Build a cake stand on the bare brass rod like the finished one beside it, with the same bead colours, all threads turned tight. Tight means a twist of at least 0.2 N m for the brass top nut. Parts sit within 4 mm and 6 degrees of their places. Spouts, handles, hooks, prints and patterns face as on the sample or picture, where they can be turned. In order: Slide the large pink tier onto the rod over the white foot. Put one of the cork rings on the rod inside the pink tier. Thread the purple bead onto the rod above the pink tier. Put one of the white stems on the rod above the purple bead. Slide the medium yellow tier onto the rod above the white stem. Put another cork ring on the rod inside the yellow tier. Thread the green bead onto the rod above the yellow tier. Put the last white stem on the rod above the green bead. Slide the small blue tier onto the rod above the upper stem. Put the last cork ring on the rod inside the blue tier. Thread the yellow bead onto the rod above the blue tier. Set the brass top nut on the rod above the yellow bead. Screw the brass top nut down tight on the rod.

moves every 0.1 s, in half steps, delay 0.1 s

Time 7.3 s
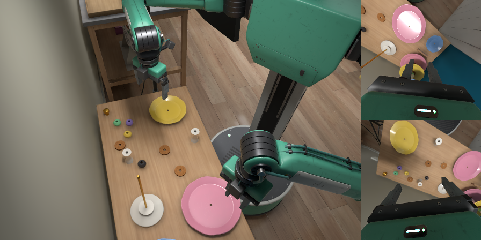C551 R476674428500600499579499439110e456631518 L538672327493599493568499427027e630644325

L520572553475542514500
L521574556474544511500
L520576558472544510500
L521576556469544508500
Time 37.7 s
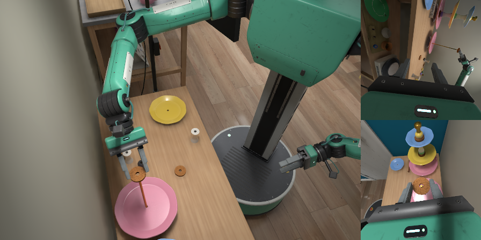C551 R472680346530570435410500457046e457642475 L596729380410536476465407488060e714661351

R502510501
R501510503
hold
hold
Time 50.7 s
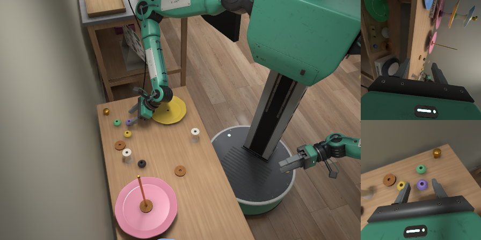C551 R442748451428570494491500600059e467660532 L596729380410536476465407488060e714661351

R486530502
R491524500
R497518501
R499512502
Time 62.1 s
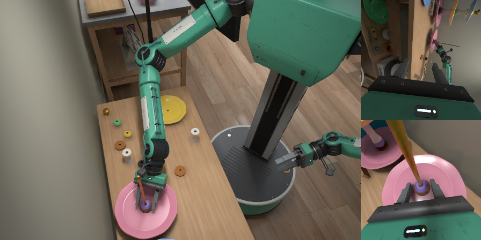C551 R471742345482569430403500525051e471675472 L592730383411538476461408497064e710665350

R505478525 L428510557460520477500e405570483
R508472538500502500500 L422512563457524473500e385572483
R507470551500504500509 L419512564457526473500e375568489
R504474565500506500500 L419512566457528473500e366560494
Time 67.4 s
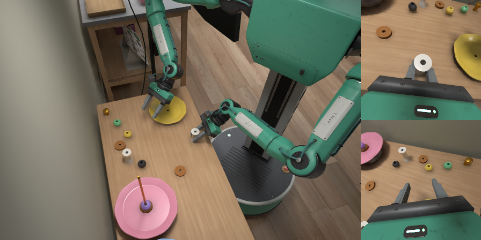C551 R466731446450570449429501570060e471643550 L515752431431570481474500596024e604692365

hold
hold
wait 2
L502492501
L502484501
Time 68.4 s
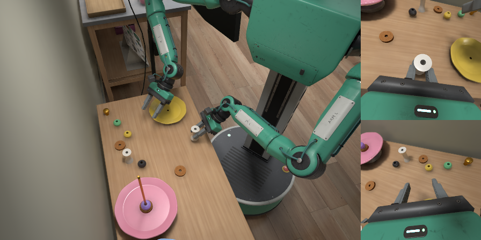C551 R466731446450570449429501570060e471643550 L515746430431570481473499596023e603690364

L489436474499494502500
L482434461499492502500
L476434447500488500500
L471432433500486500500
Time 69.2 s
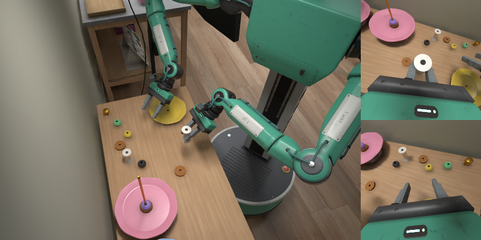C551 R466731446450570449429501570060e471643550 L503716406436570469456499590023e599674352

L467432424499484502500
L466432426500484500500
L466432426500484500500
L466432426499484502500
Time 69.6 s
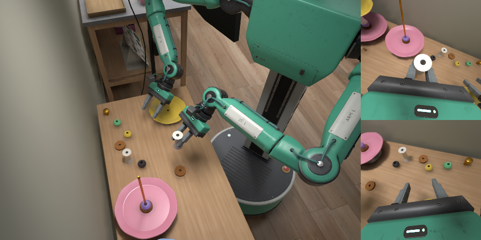C551 R466731446450570449429501570060e471643550 L496704391439570463447499585023e598667348

L467432424499482502500
L468434427498482499500
L470434428498484499500
L471436431500486500500
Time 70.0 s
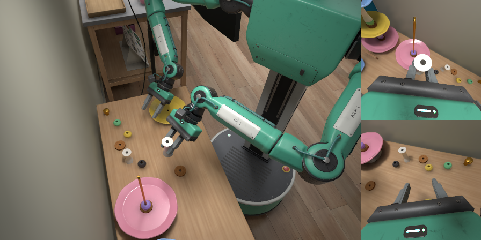C551 R466731446450570449429501570060e471643550 L487688373446570454435500576023e594655345

L474446441499488502500
L481456454499490502500
L489468469499492502500
L494478481
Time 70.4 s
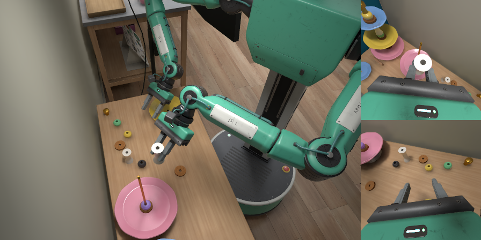C551 R466731446450570449429501570060e471643550 L482678362449570450429500571023e592649345

L499490493500498500500
hold
hold
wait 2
L498496495
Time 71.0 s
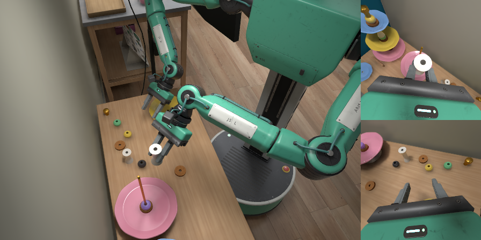C551 R466731446450570449429501570060e471643550 L481678361450570449429500570023e591649345

L493496487
L485494481
L478492473
L470490466
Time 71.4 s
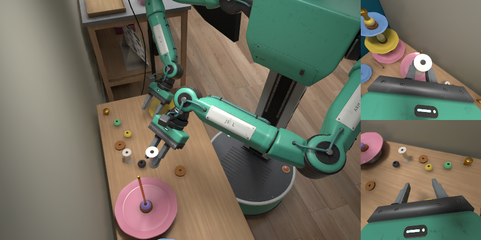C551 R466731446450570449429501570060e471643550 L477677357450570449429500570023e590647346

L466490462
L469492464
L475496469
L482500477
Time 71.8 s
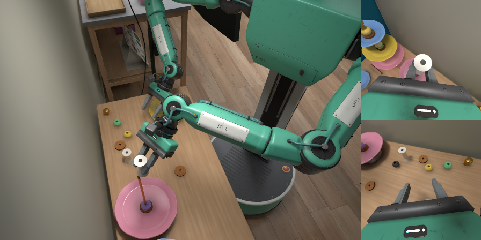C551 R466731446450570449429501570060e471643550 L471676350450570449429500570023e587646347

L491504486
L498508495
L501510498
L502506501
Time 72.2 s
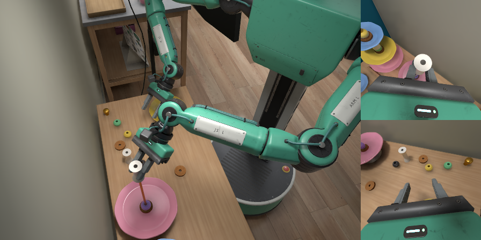C551 R466731446450570449429501570060e471643550 L468678347450570449429500570023e586646349

L504502502
hold
hold
L504498500
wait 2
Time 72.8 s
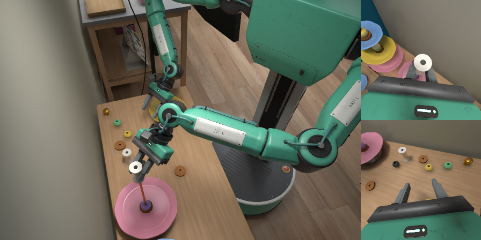C551 R466731446450570449429501570060e471643550 L468679347450570449429500570023e586646349

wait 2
L504500502
L504502502
L502504501
L503506499
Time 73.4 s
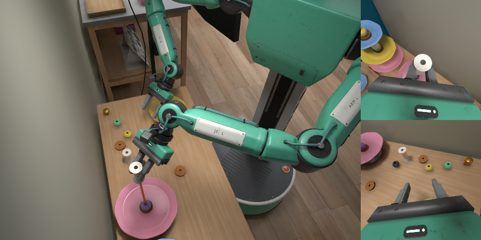C551 R466731446450570449429501570060e471643550 L468680347450570449429500570023e586647349

L504506500
L504506500
L504506500
L504506500
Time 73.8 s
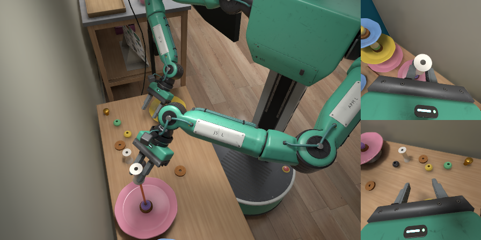C551 R466731446450570449429501570060e471643550 L468682347450570449429500570023e586648349

hold
L502500501
hold
hold
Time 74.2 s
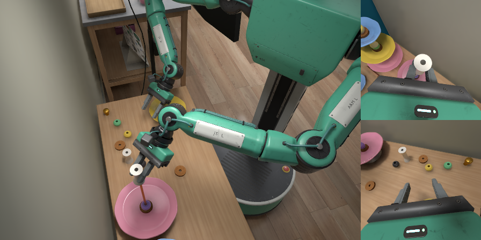C551 R466731446450570449429501570060e471643550 L468683347450570449429500570023e586648349

L504498500
hold
L504500500
L504506500
L502522501
L502540501
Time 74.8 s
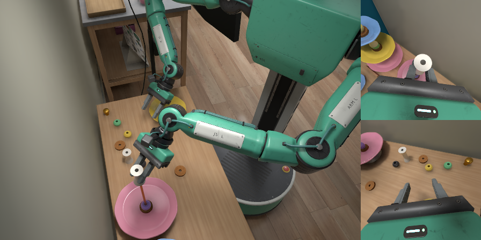C551 R466731446450570449429501570060e471643550 L468684347450570449429500570023e586649349

L504560500
L504576500
L504588502
L504592502
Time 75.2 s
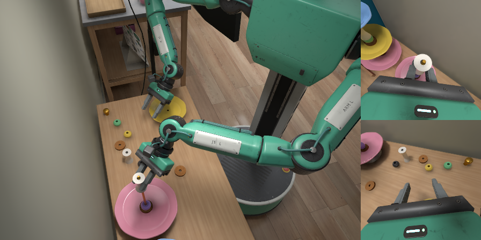C551 R466731446450570449429501570060e471643550 L468699347450570449429500570023e587655352

L504592502
L504592502
L504586502
L504578502
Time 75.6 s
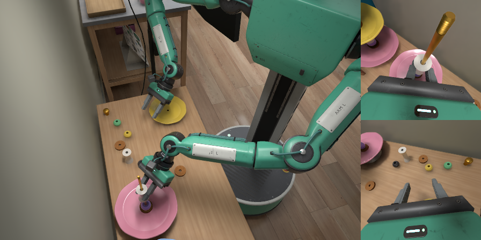C551 R466731446450570449429501570060e471643550 L468720347450570449429500570023e587665357

L504562502
L504546502
L504526500
L504510500
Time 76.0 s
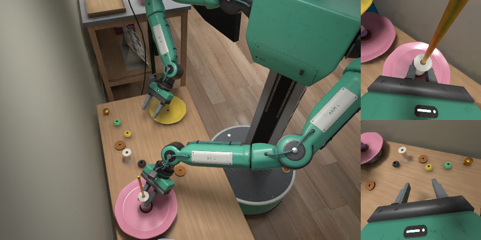C551 R466731446450570449429501570060e471643550 L468733347449570449429500570023e586671362

L504506500
hold
hold
L503498499500500500500
hold
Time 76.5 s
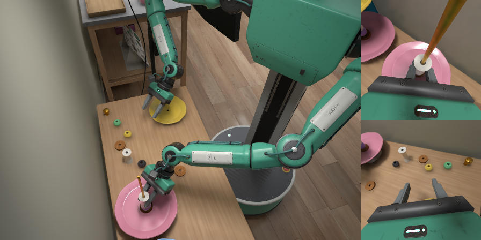C551 R466731446450570449429501570060e471643550 L468733347449569449429500570023e586671363

hold
hold
hold
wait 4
R494498499 L502498501500500500529
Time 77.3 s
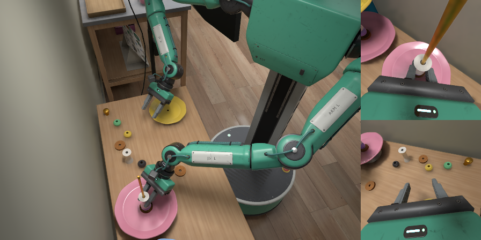C551 R466731446450570449429501570060e471643550 L468733347449569449429500570023e586671363

R484498496 L504498502
R467496494 L507496504
R451496490 L511494506501500498500
R435498487 L515486510
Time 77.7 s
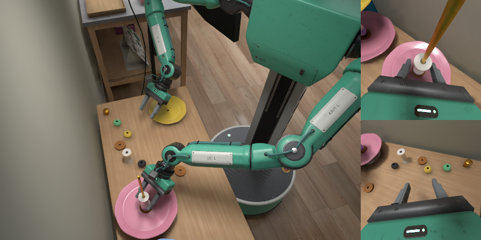C551 R462731445450570449429501570060e471642549 L468733348449569449429500570052e586671362

R421498486 L519476516
R413496484 L519470528503502504500
R412496484 L516466538505506507468
R413498484 L510466550511510514500
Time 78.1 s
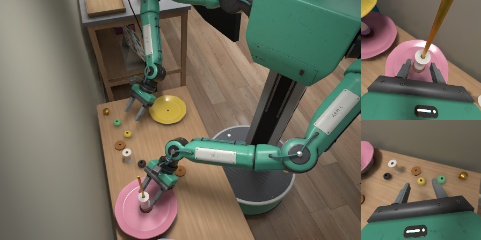C551 R442731441450570448429501570060e469642548 L472728353448570451430498571050e591671357

R418498485 L503466564517514520500
R430496486 L494470578526520525500
R445496489 L485472589534524526500
R463496494 L483476595542528524500
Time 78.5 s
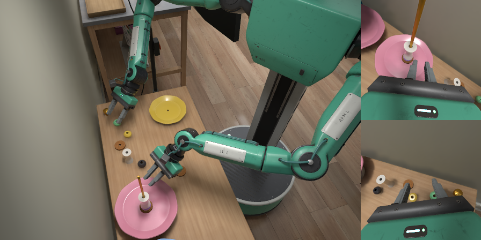C551 R427731438450570448429501570060e468643545 L471722365435567465439480577020e596674355

R477496497 L482474599546530519500
L484476600549532514500
R500498500 L486476601553532507500
L491478596552532500500
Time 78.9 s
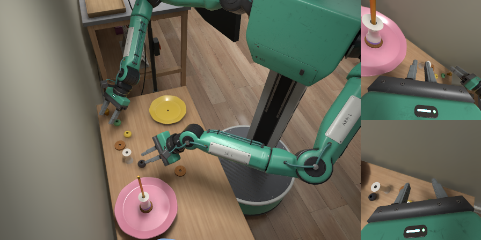C551 R420731437450570448429501570060e467644543 L467717389422562509463443573020e598675354

L496480595548530494500e476496517
L509490588543528491500e483524532
L525506587537526490500
L540520579528520490500
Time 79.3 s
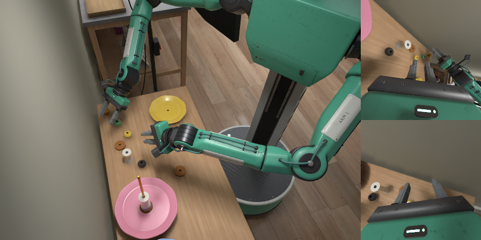C551 R420731437450570448429501570060e467644543 L467714407429557542473423558020e595676357

L553534575519516490500
L565546570514512491500
L572552566510508494500e533538510
L572556565508506493500
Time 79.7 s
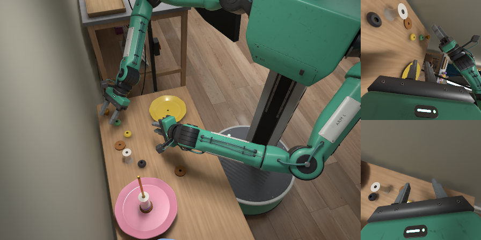C551 R420731437450570448429501570060e467644543 L479723426440553560473416548020e601686361

L572556565508508493500
L571554564508508493500
L568552560507508495500
L561544552507506495500
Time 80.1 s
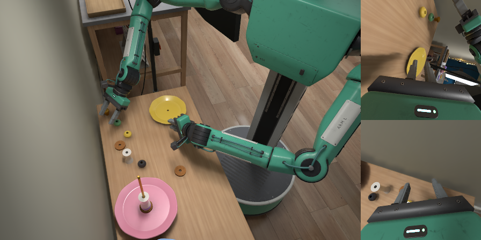C551 R420731437450570448429501570060e467644543 L494735439446552566472415544020e609695365

L550536542505504496500e519520512
L534524529504504497500
L522514518
L513506509501502498500
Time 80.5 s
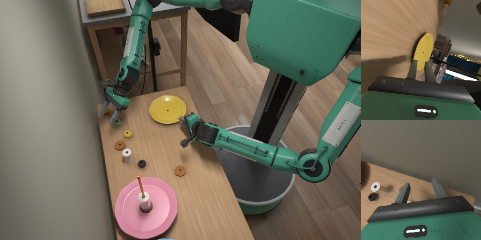C551 R420731437450570448429501570060e467644543 L503742447450551570471414542020e613698367

hold
L502498501
hold
hold
L498502504
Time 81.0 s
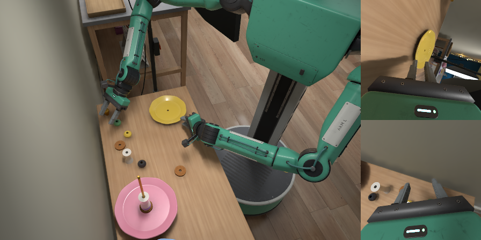C551 R420731437450570448429501570060e467644543 L504743448451551570470414542020e613698367

L494506511
L490514520
L485524524
L484530526
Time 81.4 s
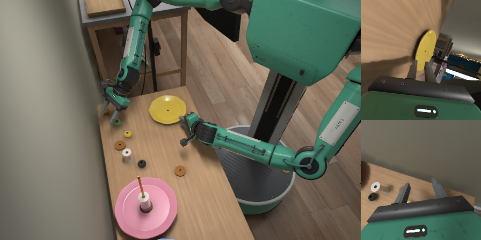C551 R420731437450570448429501570060e467644543 L501747452451551570471414542020e611700372

L487530525
L492524516
L497516510
L500506504
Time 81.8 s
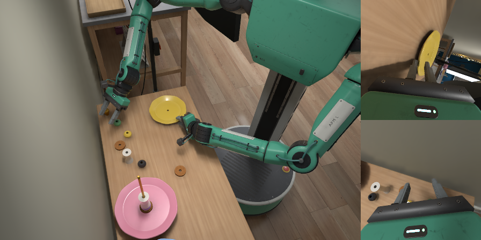C551 R420731437450570448429501570060e467644543 L499753456451551570470414542020e608702378

hold
hold
hold
L503502499
L503504499
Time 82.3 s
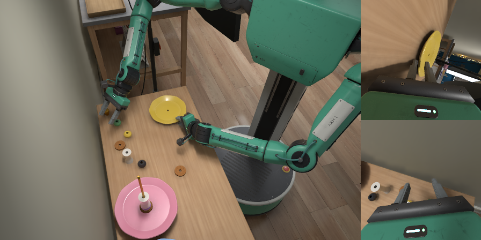C551 R420731437450570448429501570060e467644543 L499753456451551570470414542020e608702378

L504506502
L504508502
L502508501
L502498501
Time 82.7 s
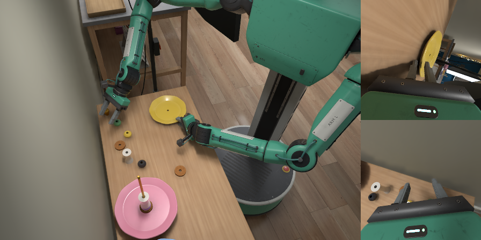C551 R420731437450569448429501570060e467644543 L499754456450551571471414542019e608703379

hold
hold
hold
hold
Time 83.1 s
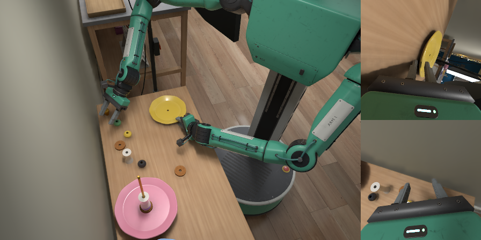C551 R420731437450570448429501570060e467644543 L498754456451551570471414542020e608703379

hold
L498498508
L492498516
L487498520
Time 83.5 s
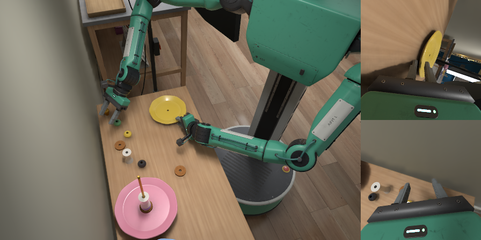C551 R420731437450570448429501570060e467644543 L498754457451551570471414542020e608703379

L490498520
L494498512
L499498506500500500480
L500498504
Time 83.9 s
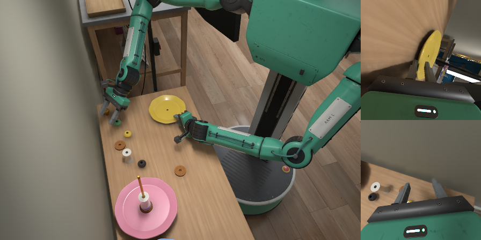C551 R420731437450570448429501570060e467644543 L496754460451552570470414542012e605703382

hold
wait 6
L503496499
hold
hold
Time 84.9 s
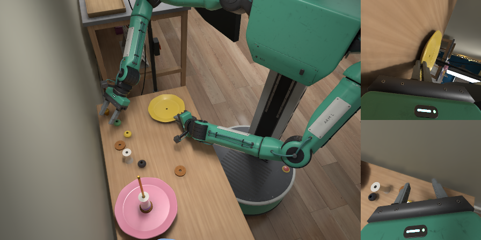C551 R420731437450570448429501570060e467644543 L495754460451552570470414542005e605703382

L504496502
hold
L502490501
L502484501
L502476501
L503466499
